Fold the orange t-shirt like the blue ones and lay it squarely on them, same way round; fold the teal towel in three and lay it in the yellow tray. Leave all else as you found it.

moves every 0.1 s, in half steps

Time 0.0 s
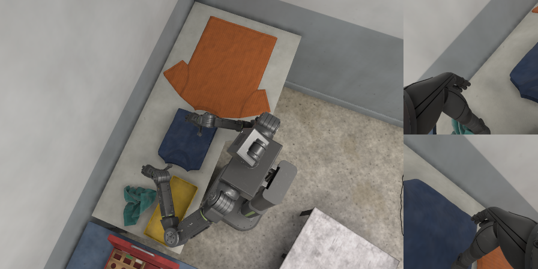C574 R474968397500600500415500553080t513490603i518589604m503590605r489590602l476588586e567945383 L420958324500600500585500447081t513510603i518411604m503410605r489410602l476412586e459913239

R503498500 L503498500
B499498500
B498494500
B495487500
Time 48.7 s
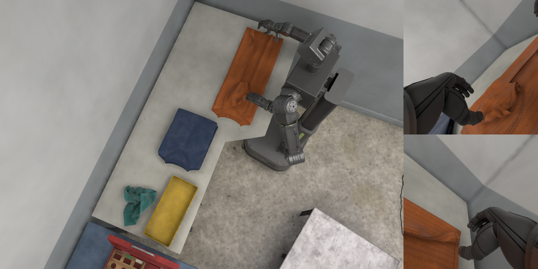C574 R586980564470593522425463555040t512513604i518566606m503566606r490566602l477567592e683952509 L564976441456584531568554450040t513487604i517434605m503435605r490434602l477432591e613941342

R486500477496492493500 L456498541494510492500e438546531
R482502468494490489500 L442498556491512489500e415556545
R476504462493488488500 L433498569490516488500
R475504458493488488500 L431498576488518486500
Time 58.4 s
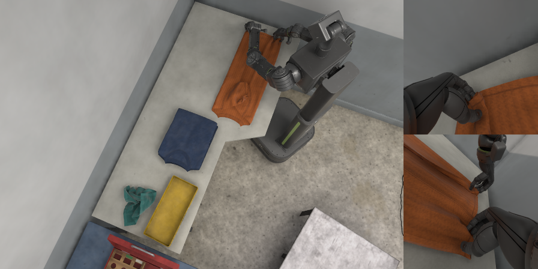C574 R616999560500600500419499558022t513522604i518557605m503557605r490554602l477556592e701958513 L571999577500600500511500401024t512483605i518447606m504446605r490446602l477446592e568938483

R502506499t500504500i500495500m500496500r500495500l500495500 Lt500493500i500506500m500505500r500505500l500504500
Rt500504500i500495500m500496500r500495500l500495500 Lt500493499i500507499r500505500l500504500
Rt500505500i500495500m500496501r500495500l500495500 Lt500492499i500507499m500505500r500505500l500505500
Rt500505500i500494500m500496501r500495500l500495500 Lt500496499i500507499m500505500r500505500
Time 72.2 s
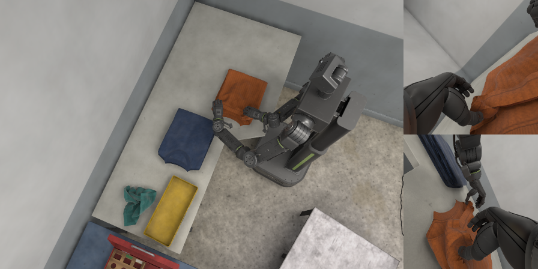C574 R560992421480588543408468524041t513513604i518566606m503566605r489566602l477568592e649964446 L514992436499579562500562421041t513487604i518434605m503434605r489434602l477433591e560947341

L499500493
R500500497
hold
hold
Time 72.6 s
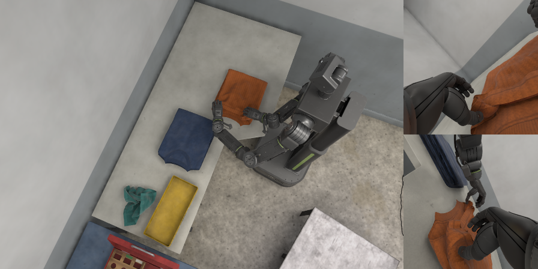C574 R559992420480588543408468524040t513513604i518566606m503566605r489566602l477568592e648964445 L514992435499579562500562421040t513487604i518434605m503434605r489434602l477432591e560947340

hold
R502498496496500501500 L498500491497500500500
R499498490494498502500e493500504 L495498481494500499500
R495496481490496503500e488500505 L490498466492500499500
R494494477487496503500e485500507 L485498457489500499500
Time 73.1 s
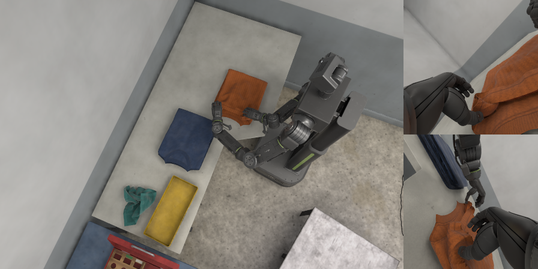C574 R559992419479589541408468524040t513513604i518566606m503566605r489566602l477568592e648964445 L513993432500580560501560420040t513487604i518434605m503434605r489434602l477432591e559945339

R492492478485496504500e486498509 L483498454487502500500
R493488480484494506500e487498513 L483498457484502500500
R497486487484494506500e494500515 L487496469484502500500
R499484493484494506500 L495494481483500501500
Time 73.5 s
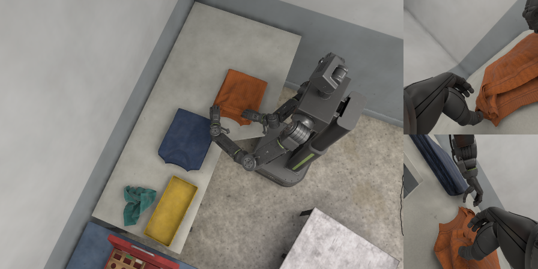C574 R557991415476592532408468524040t513513604i518566606m503566605r489566602l477568592e646964447 L510993425500585553500553415040t513487604i518434605m503434605r489434602l477432591e557942335

R503478500486496509500 L498488491483502501500
R504472505488498510500e520502502 L502478499483502501500
R505464509489500512500e530504493 L501466502484502500500
R504458515491500510500e538504484 L503456503484502500500
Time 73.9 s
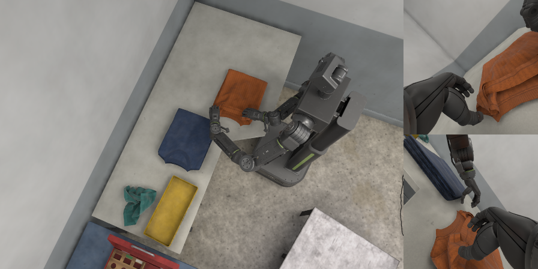C574 R557987415471593525410465525040t513513604i518566606m503566605r489566602l477568592e649964448 L510990424500589545499545411040t513487604i518434605m503434605r489434602l477432591e553937332

R505452519491500510500e540502482 L503448500484504500500
R506450523491498510500e540500482 L503444500484504500500
R506456523492500509500e531500490 L501448502487504500500
R507464520494500508500 L503458503490502501500
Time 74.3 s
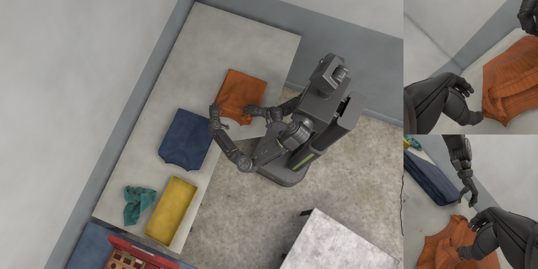C574 R558979418466592519411462526040t513513604i518566606m503566605r489566602l477568592e655964445 L510982424501593537497537407040t513487604i518434605m503434605r489434602l477432591e549929329

R506476513 L501472502
R504488507500500503500
hold
hold
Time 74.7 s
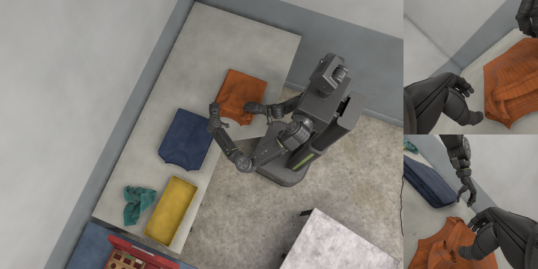C574 R558976420464592518412460527040t513513604i518566606m503566605r489566602l477568592e656965446 L510979424501594535497535406040t513487604i518434605m503434605r489434602l477432591e547927329

L503498500
hold
R503496500 L503496500
R503486500e500486500 L503484500e498484501
R503468500e500470500 L503468500e497466503
R503450500e500454500 L503450500e498450501
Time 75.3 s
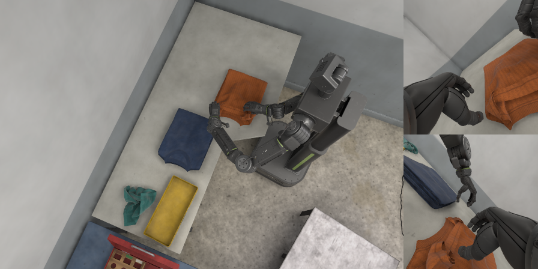C574 R558974420464591519412460527040t513513604i518566606m503566605r489566602l477568592e656963446 L509977424501594535497535406040t513487604i518434605m503434605r489434602l477432591e547925329

R504436502e499446498 L504436502e497442500
R503434500e499444498 L504434502e497440500
R503434500e497444497 L503434500e497440500
R503440500e499444498 L503440500e498444501
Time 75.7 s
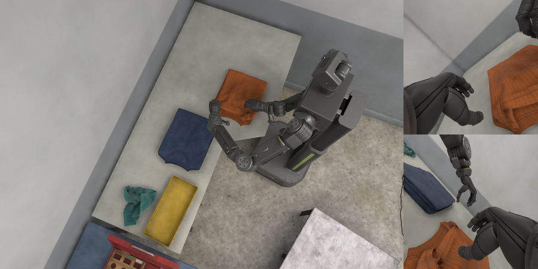C574 R558966420464591519412460527040t513513604i518566606m503566605r489566602l477568592e656954445 L510968424501594535497535406040t513487604i518434605m503434605r489434602l477432591e547915328

R503442500e499444498 L503440500e498446501
R503446500e500444500 L503444500e500448503
R503444500e498444501 L504444502e500446503
R503442500e498444501 L504444502e500446503
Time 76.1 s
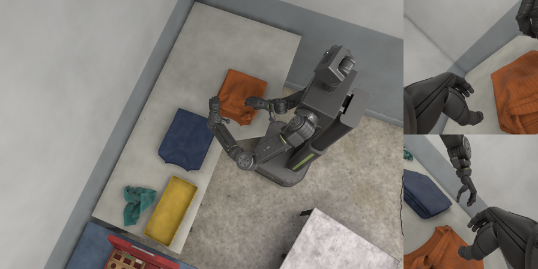C574 R558955420464591519412460527040t513513604i518566606m503566605r489566602l477568592e656945445 L510957424501594535497535406040t513487604i518434605m503434605r489434602l477432591e547906328

R503444500e498444501 L504446502e500446503
R503454500e501444502 L503454500e501450504
R503472500e503458503 L503470500e502466506
hold
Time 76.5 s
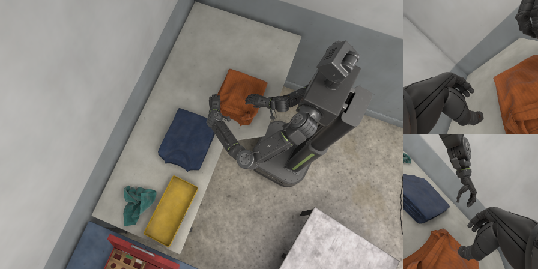C574 R558948420464591519412460527040t513513604i518566606m503566605r489566602l477568592e656936446 L510950424501594535497535406040t513487604i518434605m503434605r489434602l477432591e547898329

hold
hold
hold
B501501496
B504504486
